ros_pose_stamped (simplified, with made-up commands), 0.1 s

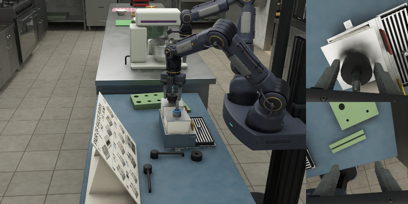R 341 -348 270, 0 0 -100, -17 -98 0, 61. L 440 -67 164, 0 -1 -100, -88 48 0, 58. Base. Camera 668 1473 820, -8 -91 -40, -100 8 1
right_pose: {position: {x: 0.3413, y: -0.3478, z: 0.2703}, orientation: {x: -0.996, y: 0.087, z: 0.000, w: 0.000}}
right_gripper: {position: 0.0607}
left_pose: {position: {x: 0.4400, y: -0.0674, z: 0.1639}, orientation: {x: 0.512, y: -0.859, z: 0.003, w: 0.002}}
left_gripper: {position: 0.0580}
base: {forward: 0.0000, left: 0.0000, turn_left: 0.000}

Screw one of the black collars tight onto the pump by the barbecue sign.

right_pose: {position: {x: 0.3414, y: -0.3479, z: 0.2702}, orientation: {x: -0.996, y: 0.087, z: 0.000, w: 0.000}}
left_pose: {position: {x: 0.4402, y: -0.0677, z: 0.1642}, orientation: {x: 0.699, y: -0.715, z: 0.003, w: 0.001}}
